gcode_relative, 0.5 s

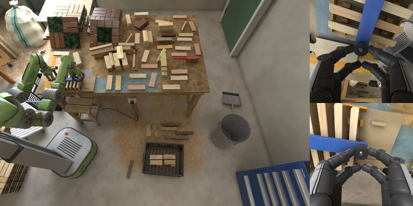R 578 5 854, 0 0 -100, 64 -77 0, 23, tips 18 -19 147, 18 19 147, -18 7 143, -18 -8 143. L 476 208 853, 0 0 -100, -72 -70 0, 23, tips 19 18 146, 18 -21 147, -18 -7 143, -18 9 143. Base. Camera 127 -971 2091, 40 20 -89, 47 -88 2

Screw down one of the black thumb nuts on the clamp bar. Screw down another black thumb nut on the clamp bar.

T1 G91 G1 X-1.9 Y17.9 Z-0.5 A0.0 B-0.4 C-62.6 S8.8
T1 M100 (thumb) -0.2 -4.4 2.1
T1 M100 (index) 0.0 6.5 2.5
T1 M100 (middle) 0.0 5.3 2.0
T1 M100 (ring) 0.0 -5.2 2.0
T2 G91 G1 X19.4 Y4.2 Z-0.2 A0.0 B-0.3 C-62.4 S9.2
T2 M100 (thumb) 0.1 4.3 1.3
T2 M100 (index) 0.0 -6.4 2.3
T2 M100 (middle) 0.0 -6.3 2.8
T2 M100 (ring) 0.0 6.6 2.8
